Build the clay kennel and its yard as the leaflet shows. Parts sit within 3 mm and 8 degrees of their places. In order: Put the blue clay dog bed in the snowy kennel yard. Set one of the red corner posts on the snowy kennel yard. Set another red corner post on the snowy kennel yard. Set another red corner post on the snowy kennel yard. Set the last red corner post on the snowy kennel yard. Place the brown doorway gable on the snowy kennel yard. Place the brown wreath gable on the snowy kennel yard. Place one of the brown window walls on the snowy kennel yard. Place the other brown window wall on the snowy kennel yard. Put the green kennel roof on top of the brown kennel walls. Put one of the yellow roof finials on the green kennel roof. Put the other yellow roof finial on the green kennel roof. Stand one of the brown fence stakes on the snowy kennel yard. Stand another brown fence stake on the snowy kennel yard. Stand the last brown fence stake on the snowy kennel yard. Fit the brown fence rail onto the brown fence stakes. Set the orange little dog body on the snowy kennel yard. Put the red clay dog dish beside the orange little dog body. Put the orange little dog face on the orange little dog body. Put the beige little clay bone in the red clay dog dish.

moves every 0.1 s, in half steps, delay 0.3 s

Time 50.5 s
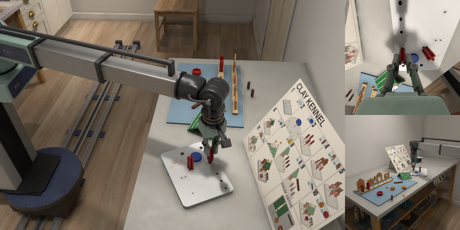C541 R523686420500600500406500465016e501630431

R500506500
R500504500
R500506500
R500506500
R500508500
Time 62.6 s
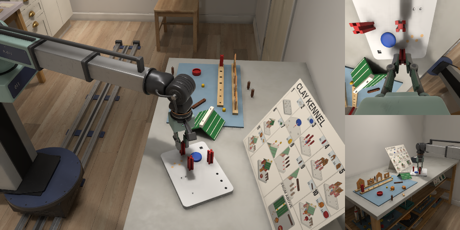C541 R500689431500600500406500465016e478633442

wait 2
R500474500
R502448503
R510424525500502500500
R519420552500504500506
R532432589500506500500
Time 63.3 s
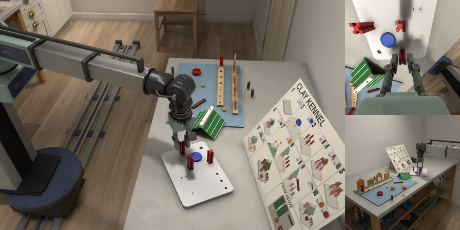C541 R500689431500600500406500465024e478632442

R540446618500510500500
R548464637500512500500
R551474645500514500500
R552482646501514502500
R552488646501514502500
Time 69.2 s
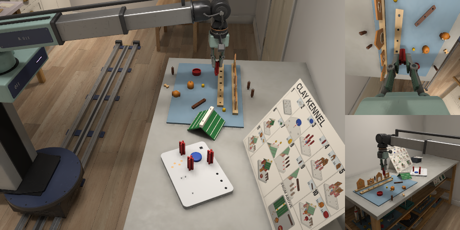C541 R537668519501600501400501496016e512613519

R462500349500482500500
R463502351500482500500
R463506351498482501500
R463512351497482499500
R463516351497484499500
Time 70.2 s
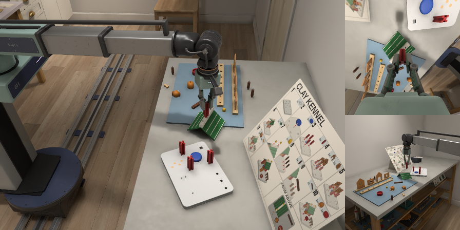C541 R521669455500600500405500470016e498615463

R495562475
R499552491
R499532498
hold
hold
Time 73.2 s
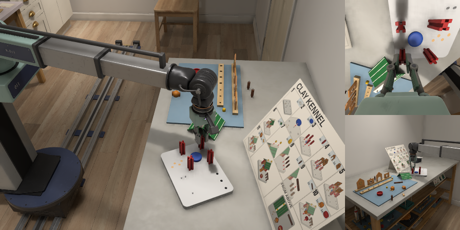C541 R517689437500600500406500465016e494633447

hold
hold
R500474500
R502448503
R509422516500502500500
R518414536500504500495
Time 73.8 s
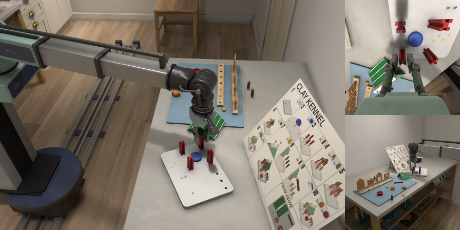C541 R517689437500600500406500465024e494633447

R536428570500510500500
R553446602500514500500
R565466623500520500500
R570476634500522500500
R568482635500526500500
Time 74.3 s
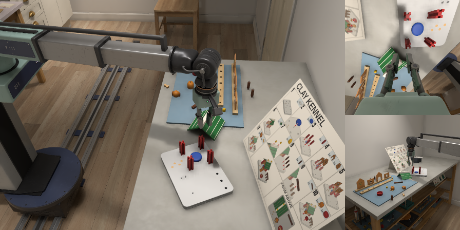C541 R521674444500600500405500468019e497620452

R570488637502526499500
R568490635502528499500
R570492637502526499500
R570492637500526500500
R568496635500526500500
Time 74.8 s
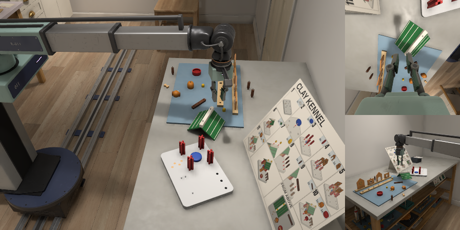C541 R536670472500600500401500485019e510615476

R566500632500524500500
R562504622502522499500
R555510608502518499500
R547518589502514499500
R533528565
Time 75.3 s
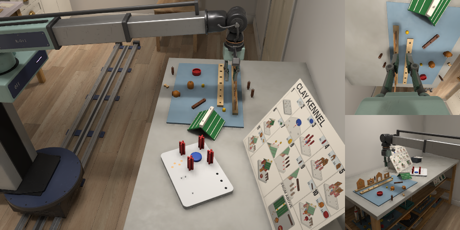C541 R550668501500600499400500504019e524614501

R520536540500504500500
R509528520
hold
hold
hold
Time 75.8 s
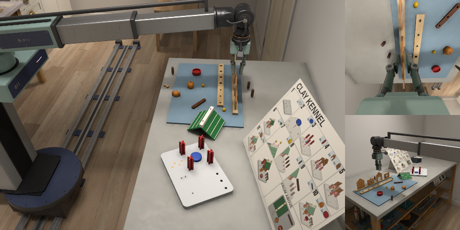C541 R558674517500600500401500512019e533618517

R499504496
R498510494500502500500
R498522494
R499534498
R500542500
R500542500
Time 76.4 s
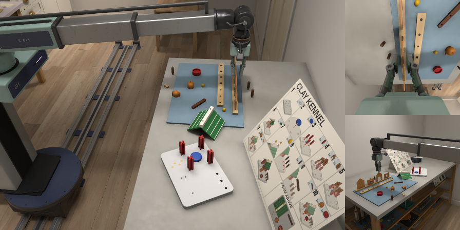C541 R558675516500600500401500513019e533620518

R500532500
R500522500
hold
hold
hold
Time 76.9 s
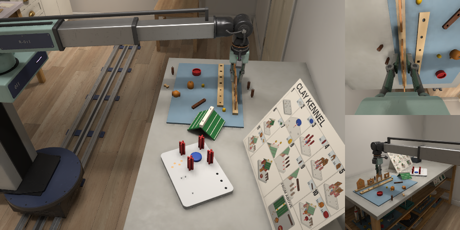C541 R558683516500600500401500513019e533627518

R500500500500500500481
hold
hold
hold
hold
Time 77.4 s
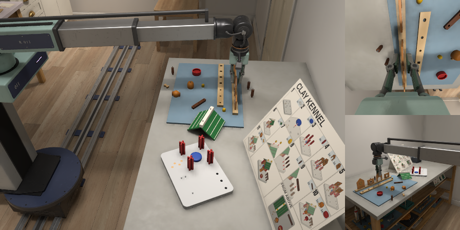C541 R558684516500600500401500513013e533628518

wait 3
R500476500
R499448498
R495416493
R489402481500498500500
R469408448501494502500
R450426413501490502500
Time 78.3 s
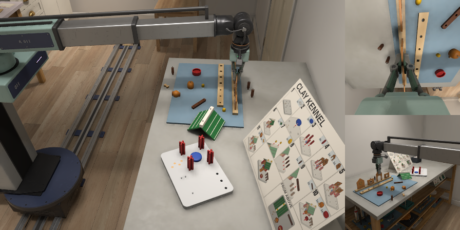C541 R558679516500600500401500513004e533625518

R434448386500486500500
R427464373500482500500
R424474372500480500500
R425480370500480500500
R424484368500478500500
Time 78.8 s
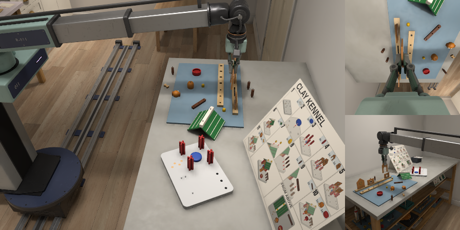C541 R550663501500600500400500507004e526610506

R424486368500478500500
R424488368498478501500
R425492370498478501500
R425494370498478501500
R424496368500478500500
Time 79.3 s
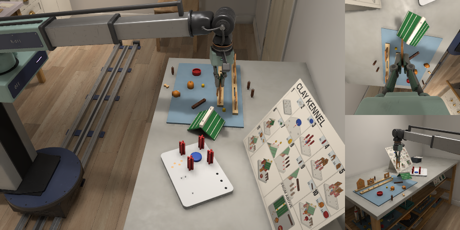C541 R533659473500600501400500491004e511606481

R424500368500478500500
R425504370500480500500
R429510379498482501500
R436516389498484501500
R445522406497488499500
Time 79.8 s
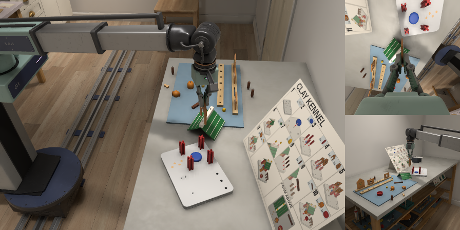C541 R517658445500600501403500475004e495605457

R456528426499492498500
R470534450500494500500
R484536472
R494528487
R498514497
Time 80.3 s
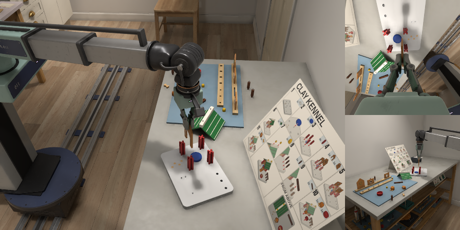C541 R505662425501600500406501466004e483608437

hold
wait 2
R501502502
R501506502
R501510502
hold
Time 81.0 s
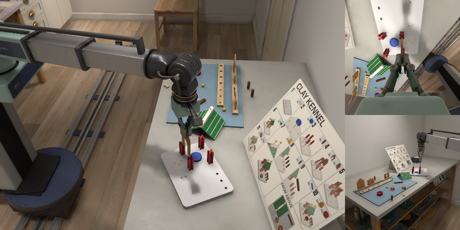C541 R503666422500600500406500465004e481612434

R500506500
R500506500
R500506500
R500506500
R500508500
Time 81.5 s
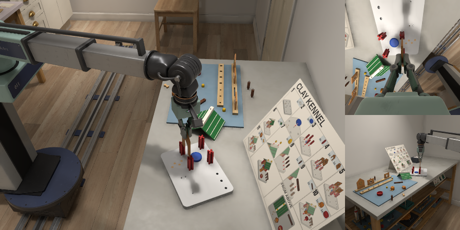C541 R503668422500600500406500465004e482613434

R500510500
R500512500
R500514500
R500514500
R500514500
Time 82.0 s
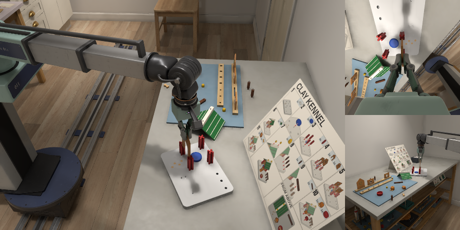C541 R503670422500600500406500465004e481615434

R500514500
R500514500
R500514500
R500514500
R500514500
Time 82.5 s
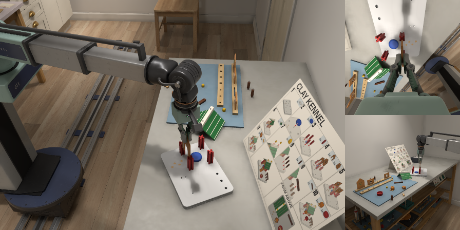C541 R503673422500600500406500465004e481617434

R500514500
R500514500
R500514500
R500514500
R500514500
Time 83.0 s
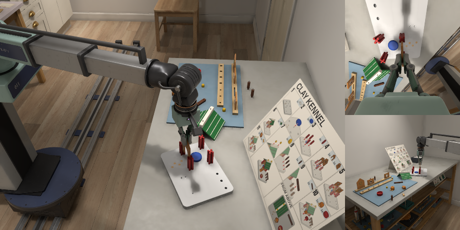C541 R503676422500600500406500465004e481620434

R500514500
R500514500
R500514500
R500514500
R500512500
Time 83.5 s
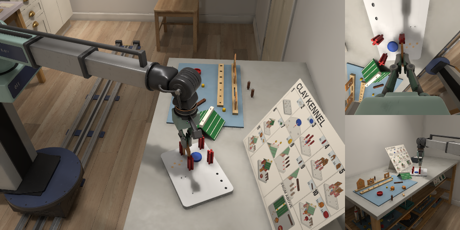C541 R504679422500600500406500465004e481623434

R500510500
R500508500
R500506500
R500506500
R500500500
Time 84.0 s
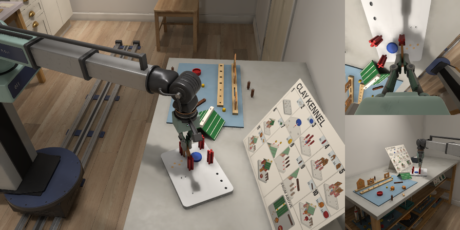C541 R503681422500600500406500465004e481625434

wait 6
R500502500
R500506500
R500508500
hold
hold
R502502499
hold
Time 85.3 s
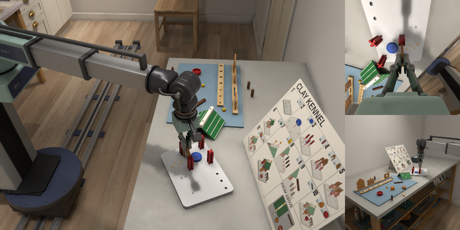C541 R503681422500600500406500465004e481626434

hold
R500502500
R500500500
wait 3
R500500500500500500510
R500500500500500500508
hold
hold
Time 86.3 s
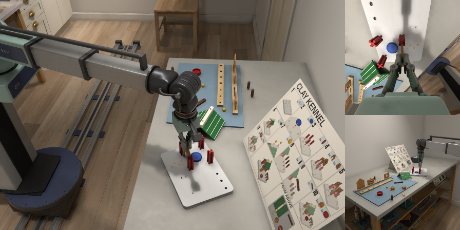C541 R503681422500600500406500465004e481626434

hold
hold
R500478500
R502454503
R508424519500502500500
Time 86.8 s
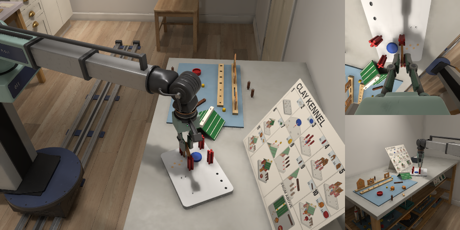C541 R503681422500600500406500465014e481626434

R517410542500504500505
R535420580500506500500
R549440614500508500500
R560464636500510500500
R564478646500514500500
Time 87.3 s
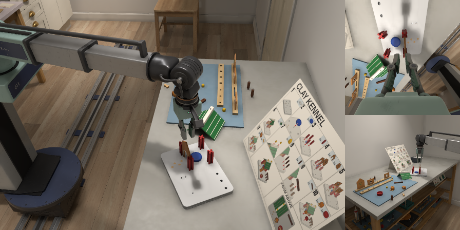C541 R505669426500600500406500466014e482616436

R563486648500516500500
R564492650500516500500
R564496650500516500500
R566498649502516499500
R566500649502516499500
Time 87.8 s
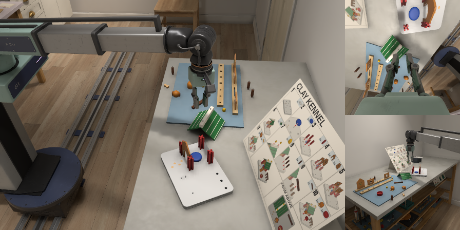C541 R517662452500600500403500474019e493608461

R566500649502516499500
R564502650500516500500
R564502650500518500500
R564504650500518500500
R564506650502518499500
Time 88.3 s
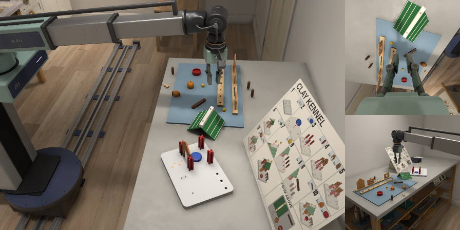C541 R532661487500600500401500487019e506608489

R566508649502516499500
R566510649502516499500
R564512650500516500500
R563516648501514502500
R562520644500514500500
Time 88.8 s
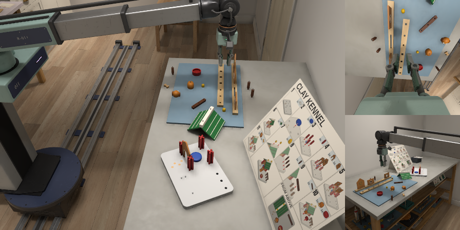C541 R546662519500600500400500499019e520609517

R560526636500512500500
R551532620502510499500
R542540600502508499500
R529546567
R518548541
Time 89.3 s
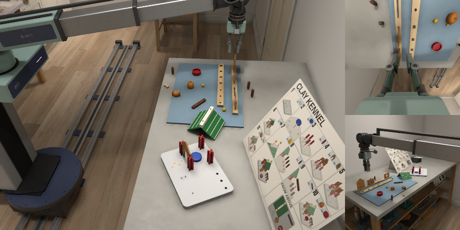C541 R559667549500600499400500510019e533612545

R508534519
hold
hold
hold
hold
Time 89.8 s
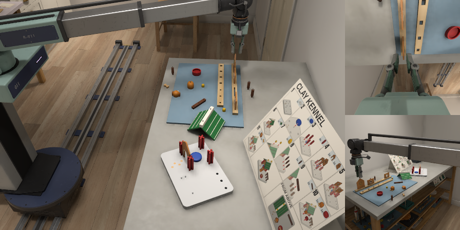C541 R565675561500600500401500513019e540620558

R497504499
R496510498
R496520498
R497530499
R500536500
R500538500
R500530500
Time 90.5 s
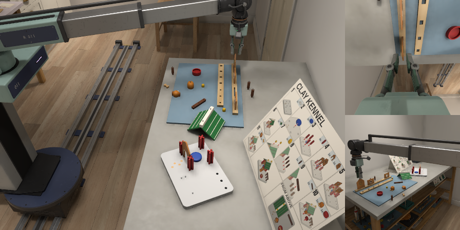C541 R564677561500600500401500513019e539621558

R500520500
R500510500
hold
R500502500500500500481
hold
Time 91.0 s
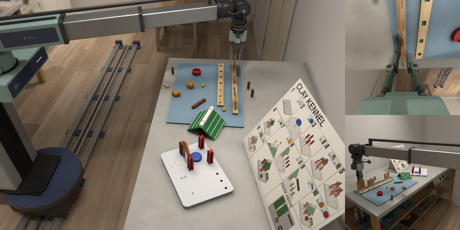C541 R564684561500600500401500513019e539628558

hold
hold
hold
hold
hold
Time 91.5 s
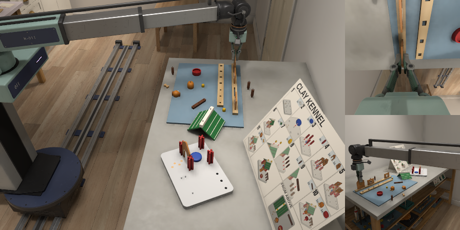C541 R564684561500600500401500513004e539628558

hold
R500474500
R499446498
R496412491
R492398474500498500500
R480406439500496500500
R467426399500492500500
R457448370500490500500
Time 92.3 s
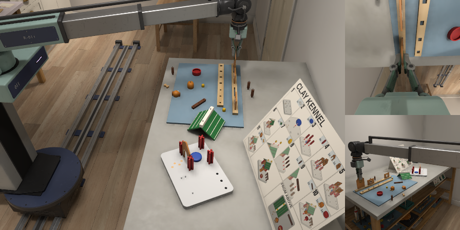C541 R564677561500600500401500513005e539622557

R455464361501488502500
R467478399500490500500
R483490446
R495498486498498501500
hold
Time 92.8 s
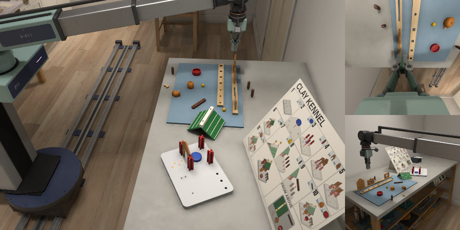C541 R557662541500600500400500507000e532608539

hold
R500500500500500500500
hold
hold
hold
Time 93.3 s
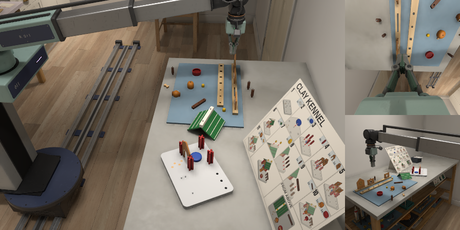C541 R555660534500600500400500505000e530607533

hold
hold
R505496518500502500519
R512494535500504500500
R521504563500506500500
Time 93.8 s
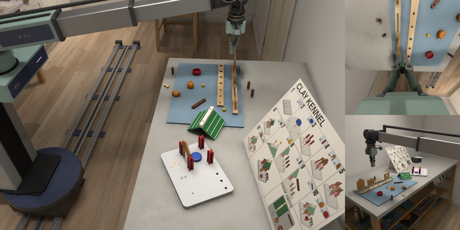C541 R555660534500600500400500505000e530607533

R528522580500508500500
R532538592500510500500
R532548592500512500500
R527548586500510500500
R523548569500508500500
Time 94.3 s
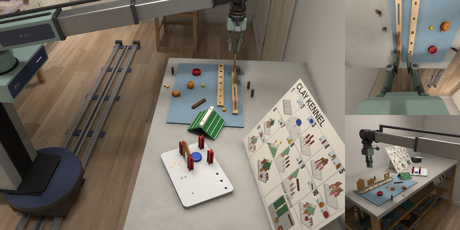C541 R558661543500600500400500508019e533607541

R515546550
R510542529
R505528514
R502514506
hold
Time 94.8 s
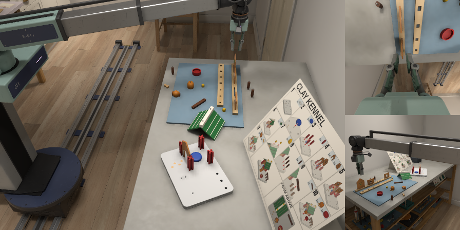C541 R564671559500600500401500514019e539616556

hold
hold
R500518500
R498534501500498500500
R498546501
R498546501
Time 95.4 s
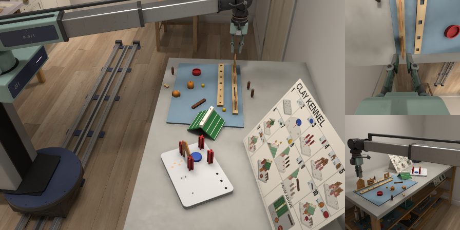C541 R564675561500600500401500514019e539619558

R500536500
R500524500
R500514500
hold
R500502500
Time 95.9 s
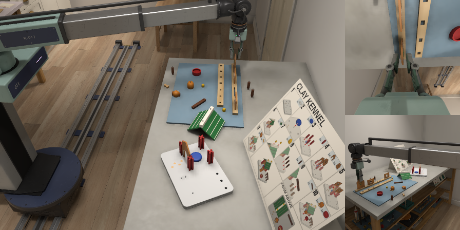C541 R564683561500600500401500514019e539627558

R500500500500500500481
hold
hold
hold
hold
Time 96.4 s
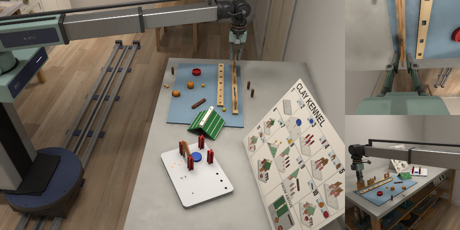C541 R564684561500600500401500514019e539628558

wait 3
R500474500
R501446497
R498414489
R493398476500498500500
R480404439500494500500
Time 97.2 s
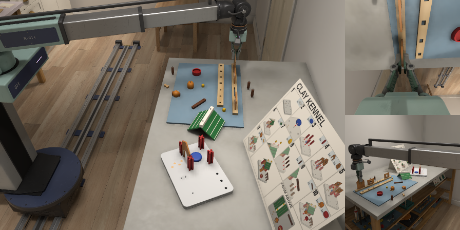C541 R564682561500600500401500514004e539627558

R468424401500490500500
R457446370500488500500
R453462358500488500500
R451472354500486500500
R451478351500484500500
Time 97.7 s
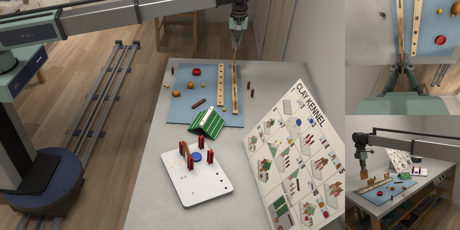C541 R560664550500600500400500510004e536611550

R451484351500484500500
R451486351498482501500
R451488351498482501500
R451490351498482501500
R451492351500482500500
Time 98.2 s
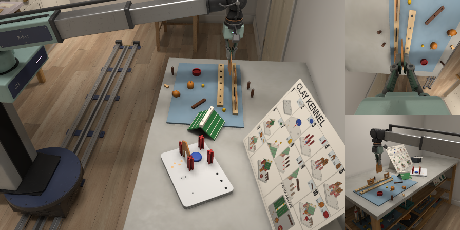C541 R550658519500600501400500499004e526605522

R451492351500482500500
R451494351500482500500
R451496351500482500500
R451500351500482500500
R451502351498482501500
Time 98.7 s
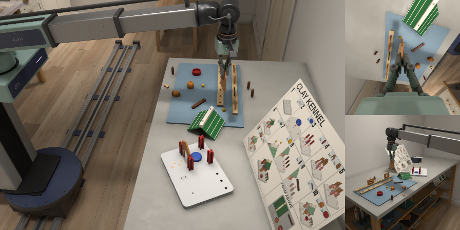C541 R540656487500600500401500485004e516603494

R451506351498484501500
R453508353498484501500
R454514362500486500500
R459520373500488500500
R465528393500490500500
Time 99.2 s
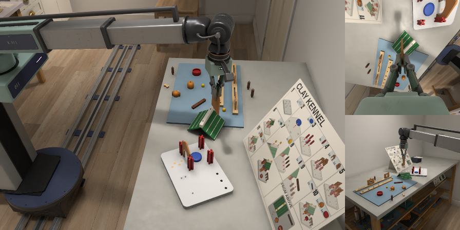C541 R529657455500600500404500473004e507603466

R473532414
R480538443
R490538468497498499500
R495528486
hold
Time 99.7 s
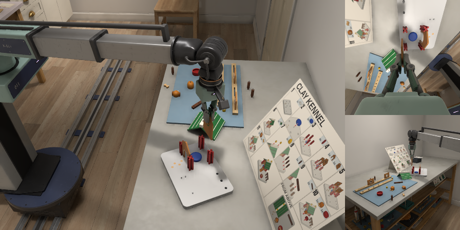C541 R521662431500600501406500465004e499607442

R500502500500500500500
hold
hold
hold
R498500501
